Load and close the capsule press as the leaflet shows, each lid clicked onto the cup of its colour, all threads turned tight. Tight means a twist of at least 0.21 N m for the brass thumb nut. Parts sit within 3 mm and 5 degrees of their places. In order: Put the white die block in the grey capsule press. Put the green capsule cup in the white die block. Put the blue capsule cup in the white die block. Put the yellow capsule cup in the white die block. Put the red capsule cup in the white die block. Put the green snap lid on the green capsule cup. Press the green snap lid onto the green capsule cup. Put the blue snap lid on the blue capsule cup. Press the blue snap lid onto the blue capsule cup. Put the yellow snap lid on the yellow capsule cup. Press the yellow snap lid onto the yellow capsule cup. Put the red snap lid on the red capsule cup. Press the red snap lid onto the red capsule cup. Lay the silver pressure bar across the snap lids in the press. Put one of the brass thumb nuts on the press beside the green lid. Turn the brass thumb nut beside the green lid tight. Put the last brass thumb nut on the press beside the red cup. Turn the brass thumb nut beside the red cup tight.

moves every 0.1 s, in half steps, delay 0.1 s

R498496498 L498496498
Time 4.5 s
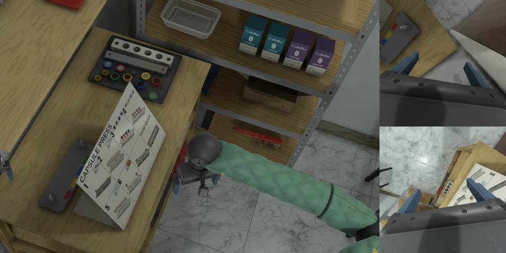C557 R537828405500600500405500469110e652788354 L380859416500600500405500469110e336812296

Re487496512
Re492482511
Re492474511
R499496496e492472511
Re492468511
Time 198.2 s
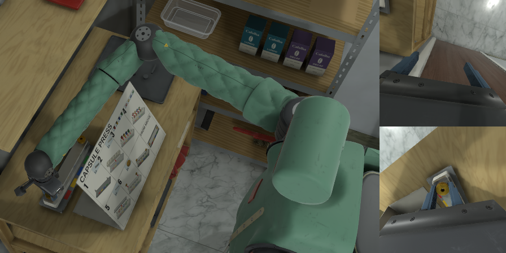C557 R420891421500600500431500572029e500787507 L380859367500600500473500404110e455811264

R501496502500598500500e494512490
R501496502500598500500
R501496502500602500500
R501496502500600500500
R501496502500602500500
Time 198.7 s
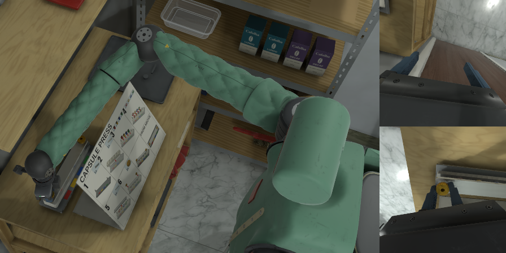C557 R420891421500600500519500598029e501789508 L380859366500600500473500404110e455812264

R501496502500600500500e493516488
R502496504500598500500
R502496504502600499500
R502496504502600499500
R502496504500600500500e497514493
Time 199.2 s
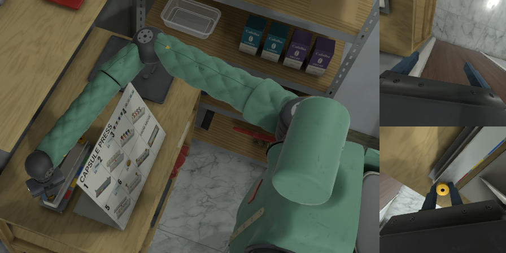C557 R420891421500600500595500532029e501791509 L379859366500600500473500404110e455812264

R502496504500602500500
R502496504502600499500
R502496504500594500500
R503496503500558500500
hold
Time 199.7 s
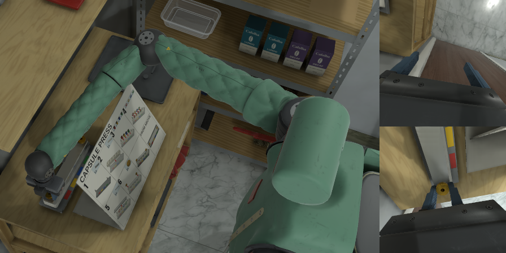C557 R420891421500600500592500461029e502794509 L379859367500600500473500404110e454812264

hold
hold
R503496503500500500510
R503496503500500500507
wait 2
R503496503500476500500
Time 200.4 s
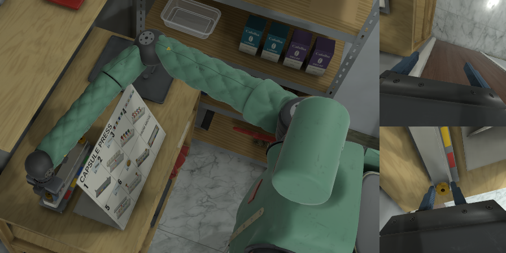C557 R420891421500600500591500460036e502794509 L380859367500600500473500404110e454812264

R503496501500434500500e487500484
R503498501500406500500
R503498501500398500500
R503496501500400500500e488496486
R502496499500398500500
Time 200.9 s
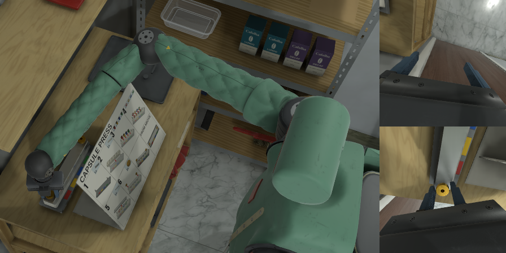C557 R420891421500600500596500529036e501791509 L380859367500600500473500404110e455812264

R503496501500400500500
R503496501500400500500
R503496501500398500500e490498487
R503498501498398501500
R503496501498398501500
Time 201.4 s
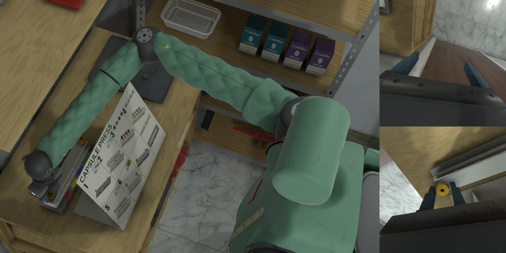C557 R420890421500600500531500595036e500788508 L380859367500600500473500404110e455811264

R503498501500398500500
R502496499500400500500e490498487
R503498501500398500500
R503496501500400500500
R503498501500400500500
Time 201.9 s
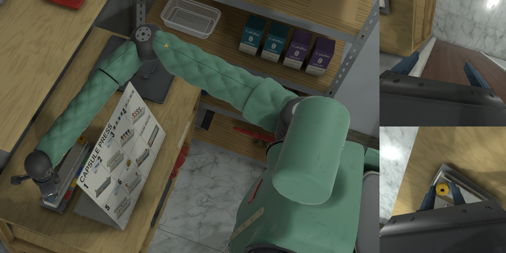C557 R420891421501600500432500573036e500786507 L380859367500600500473500404110e455811264

R503496501498400501500e490504487
R503496503498400501500
R503496501500398500500
R503498501500400500500
R503496501500422500500e490504487
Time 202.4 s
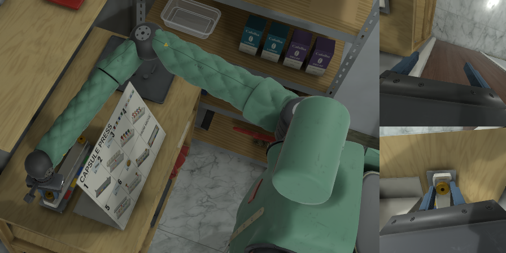C557 R420891421500600500400500495036e499785507 L380859367500600500473500404110e455811264

R503496501500462500500
hold
hold
R503498503500500500464
hold
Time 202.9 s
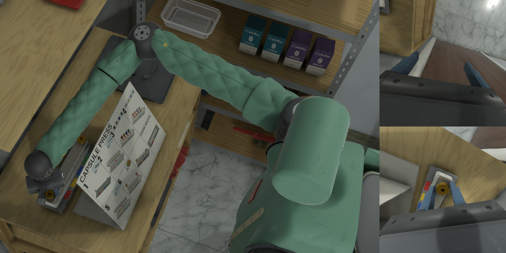C557 R420890421500600500405501469036e499784507 L380859367500600500473500404110e455812264

R503498501
hold
hold
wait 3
R503498501500542500500
R503498501500586500500
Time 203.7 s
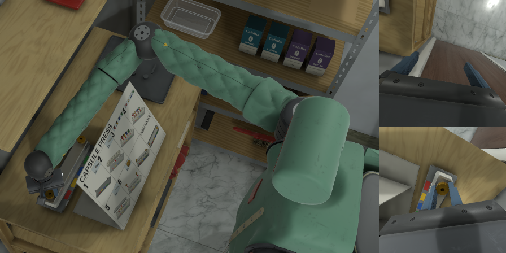C557 R420891421500600500402500481028e499784507 L380859367500600500473500404110e455812264

R503498501500602500500
R503498501500600500500e494514490
R503498501500600500500
R501498502500602500500
R501498502500602500500
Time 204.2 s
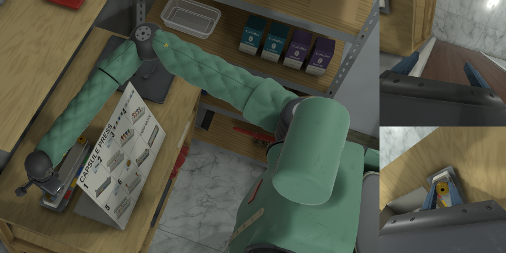C557 R420891421500600500428501570028e500786507 L380859366500600500473500404110e454812264

R501498502500604500500
R501498502500604500500e493516488
R501498502500602500500
R501496502500602500500
R501496502502604499500
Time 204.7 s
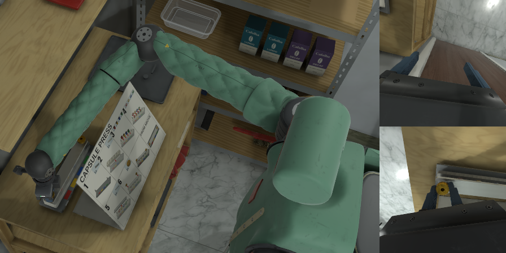C557 R420891421500600500526500596028e501788508 L379859366500600500473500404110e455812264

R501496502502602499500
R501496502500602500500e493516488
R500496504500602500500
R502496504500600500500
R502496504502604499500
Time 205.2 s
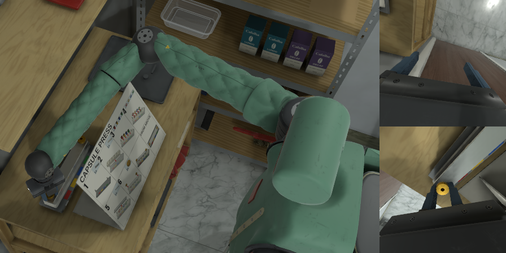C557 R420891421500600499590500543028e501791509 L380859366500600500473500404110e455812264

R502496504502604499500e496516491
R502496504500600500500
R502496504500596500500
R502496506500560500500
R502496506500520500500
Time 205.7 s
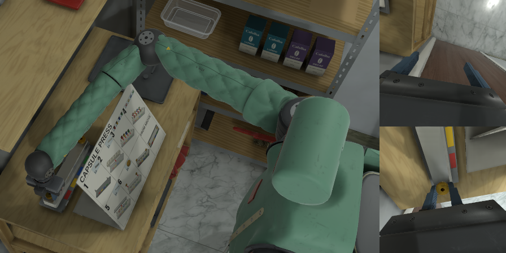C557 R420891421500600500592500461028e502794509 L380859366500600500473500404110e454812264

hold
hold
R504496505500498500510
R504496505500498500507
hold
hold
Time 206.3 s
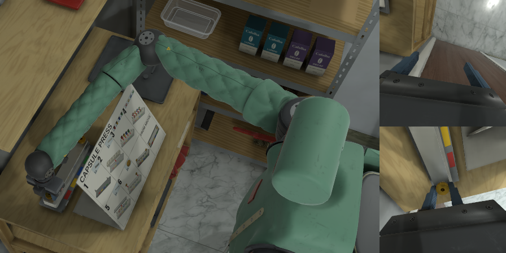C557 R420891421500600500592500460035e503794509 L379859367500600500473500404110e454812264

R503496501500492500500
R502498499500454500500e487500484
R502498499500412500500
R500496500500394500500
R501496502500392500500
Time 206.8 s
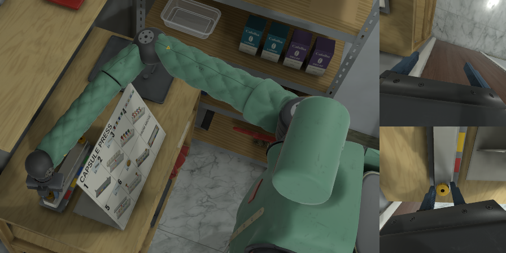C557 R420891421500600500599500515035e502792509 L379859366500600500473500404110e455812264

R503496501500392500500e487498484
R503496501500392500500
R503496501500392500500
R503498501498390501500e491496489
R503496501498390501500
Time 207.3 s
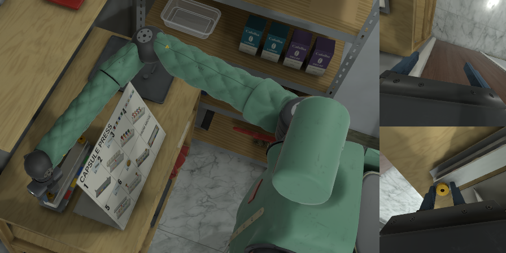C557 R420891421501600500538500593035e500788508 L380859367500600500473500404110e455812264

R503496501501390502500
R504498500500390500500
R503498501500388500500
R503496501500390500500e490500487
R503496501500392500500
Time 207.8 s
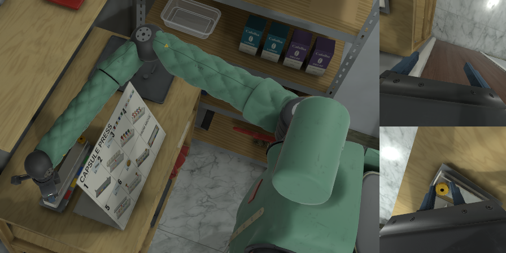C557 R420891421500600500438500578035e500786507 L380859367500600500473500404110e455812264

R503496501500392500500
R503498501500390500500
R503496501498390501500e490504487
R503496501498390501500
R503496501500390500500
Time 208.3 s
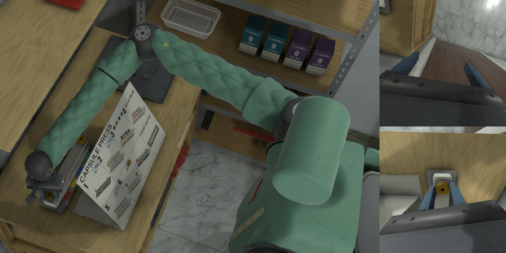C557 R420890421500600500401500487035e499784507 L379859367500600500473500404110e455811264

R503498501500398500500
R503498501500438500500
R503498501500480500500
hold
R503496501500500500465
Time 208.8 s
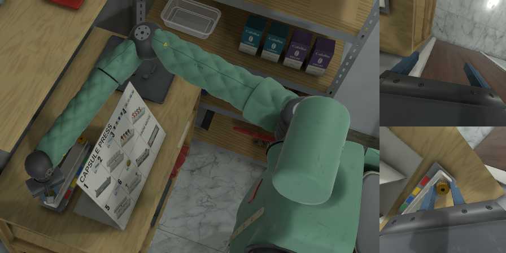C557 R420891421500600500419500441035e499784507 L380859367500600500473500404110e455811264

hold
hold
hold
hold
hold
R503498501500546500500e494510490
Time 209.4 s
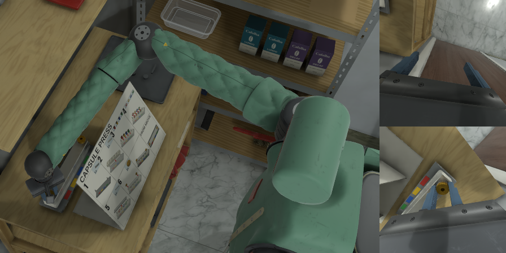C557 R420890421500600500416500445028e499784507 L380859367500600500473500404110e455811264

R503498501500594500500
R503498501500608500500
R503498501500608500500e494514490
R503498501500608500500
R503498501500610500500
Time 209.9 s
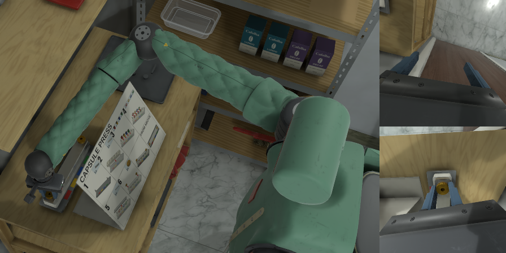C557 R420891421500600500406500534028e499785507 L380859367500600500473500404110e455812264

R501498502500608500500
R501498502500612500500
R501498502500612500500e493516488
R501498502500612500500
R501498502500610500500
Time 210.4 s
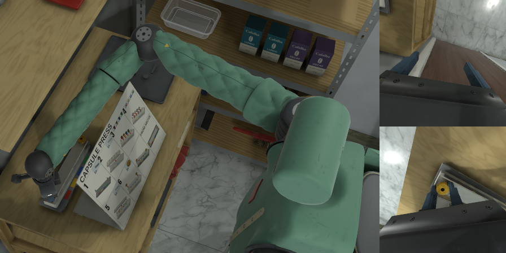C557 R420891421500600500481500598028e500787508 L380859367500600500473500404110e455811264

R501498502500610500500
R501498502500608500500e496520491
R502496504500612500500
R502496504500612500500
R502496504500612500500e497516493
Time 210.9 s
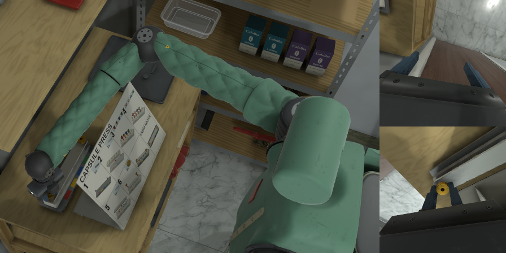C557 R420891421500600500576500565028e501790508 L379859366500600500473500404110e455811264

R502496504500610500500
R502496504500608500500
R502496504500610500500e496520491
R502496504500602500500
R502496504500564500500
